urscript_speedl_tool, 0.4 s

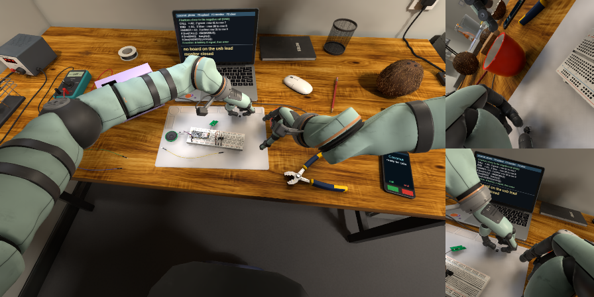R 92 406 294, -52 85 10, 19 0 98, 51, tips 13 -4 104, 13 83 106, 5 37 62. L 41 489 421, 6 98 17, -100 5 6, 5, tips 15 -27 90, 15 -52 92, 5 -37 63. Camera 495, -3 85 52, 100 3 0

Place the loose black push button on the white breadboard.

speedl(in_tool([0.000, 0.000, 0.000, 0.00, 0.00, 0.00]), a=5) # right
rq_move(95) # right
set_thumb([0.000, 0.000, 0.000]) # right
set_index([0.000, 0.000, 0.000]) # right
set_middle([0.000, 0.000, 0.000]) # right
speedl(in_tool([0.000, 0.000, 0.000, 0.00, 0.00, 0.00]), a=5) # left
rq_move(255) # left
set_thumb([0.000, -0.015, 0.000]) # left
set_index([0.003, 0.013, 0.000]) # left
set_middle([0.000, 0.000, 0.000]) # left
